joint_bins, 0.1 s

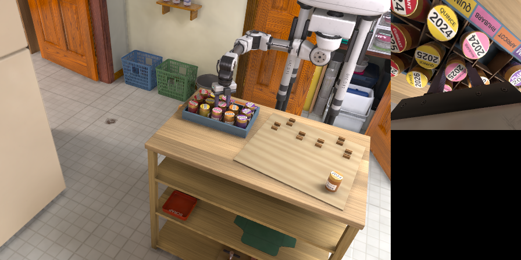R joints 94 88 -89 98 88 -91 -42, 610 -371 922, 0 0 -100, -72 69 0, 47. Torso joints 667. Base. Camera 1907 52 1783, -73 -31 -60, -43 90 6

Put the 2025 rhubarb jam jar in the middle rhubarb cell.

128 128 128 128 128 128 128 154 128 128 128 128
